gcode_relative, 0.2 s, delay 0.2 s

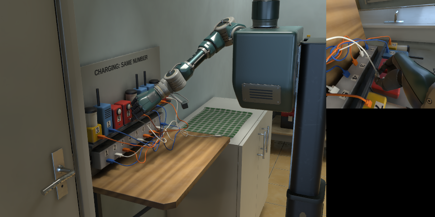R 562 -91 183, 74 1 -67, -1 100 0, 2, tips 16 35 124, 17 58 125, 7 46 62, -10 43 55, -22 42 50. Base. Camera -146 1043 625, 43 -85 -29, -90 -44 -3

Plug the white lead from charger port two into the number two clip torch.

G91 G1 X0.8 Y0.2 Z-0.7 A0.0 B0.0 C0.0 S0.3
M100 (thumb) -1.2 4.2 -1.6
M100 (index) -0.4 -3.6 -1.3
M100 (middle) 0.0 0.0 1.1
